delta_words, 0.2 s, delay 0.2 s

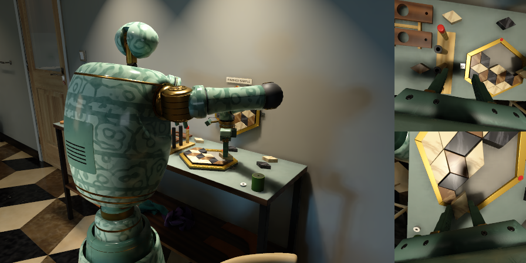R 129 480 1253, 0 100 0, 15 0 99, 37. L -78 394 1419, 18 97 15, 68 -1 -73, 56. Base. Camera 1305, 0 29 96, 100 0 0

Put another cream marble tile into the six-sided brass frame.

R left 16 down 4 away 18 cw 1 close 8 L left 68 up 3 away 69 tipnear 2 ccw 16 tipleft 2 B500500500
